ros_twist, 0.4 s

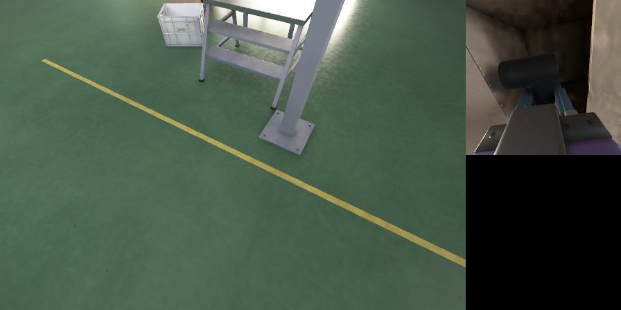R 521 -19 688, -1 0 -100, 81 -58 -1, 41. Base. Camera 4478 208 1442, -53 2 -85, 7 100 -3

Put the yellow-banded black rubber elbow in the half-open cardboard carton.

twist: {linear: {x: 0.001, y: 0.001, z: -0.231}, angular: {x: 0.00, y: 0.00, z: 0.00}}
gripper: {position: 0.031}
cmd_vel: {linear: {x: 0.000, y: 0.000}, angular: {z: 0.000}}
